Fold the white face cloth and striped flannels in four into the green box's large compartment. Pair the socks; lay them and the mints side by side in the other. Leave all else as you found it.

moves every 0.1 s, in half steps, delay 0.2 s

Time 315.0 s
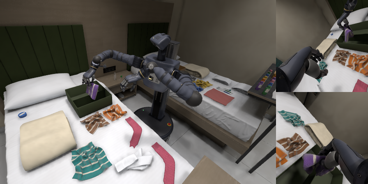C534 R406644489496600492448491415006t508529624i522549625m502551627r487549622l472588609e434608592 L487616441476597497596524513038t515480625i521426625m504426625r487426622l472424609e586604404

R451502559503518500500 L450486550500498500500e434470525
R451504559503516500500 L448488551500498500500
R454502559500516500500 L448486551
R454502559500518500500 L451486552500498503500
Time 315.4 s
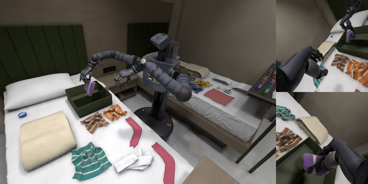C534 R396645502495600493438492422006t508529624i522548625m502551627r487549622l472588609e439612600 L476613452476597496596524515038t515480625i521426625m504426625r487426622l472424609e571599409

R451502559500518500500 L451488552
R451504559500516500500 L450488550500498500500
R456506556500516500500 L450488547500498500500
R473522534 L459492539
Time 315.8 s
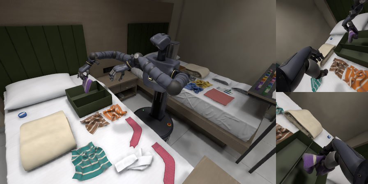C534 R385646515494600494429492430006t507529624i522548625m502551627r487550622l472588609e442615605 L465611463475597496595525516038t515480625i521426625m504426625r487426622l472424609e557594416

R493540510503504500500 L471496528
R500550500 L476498522e478490521
R502550499502500499500e501508502 L475500520e479486522
R500552500 L475500523e483482522
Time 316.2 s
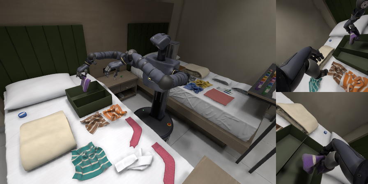C534 R379651523494600495424492436006t507529624i522548625m502551627r487550622l472588609e444616607 L455609472476597495595525517038t515480625i521426625m504426625r487426622l472424609e547591424

R500550500502502499500 L473500524e487472524
R502552499 L475500523e491464526
R502546499502500499500 L478500521e491466526
R500528500 L486498512e496480515
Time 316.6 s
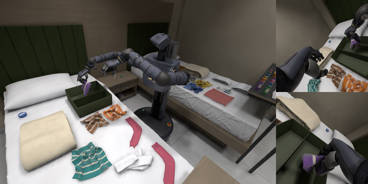C534 R379662523495600496424494436006t507529624i522548625m502551627r487550622l472588609e444616607 L450609477476597495595525517038t515480625i521426625m504426625r487426622l472424609e543587429

hold
hold
hold
hold
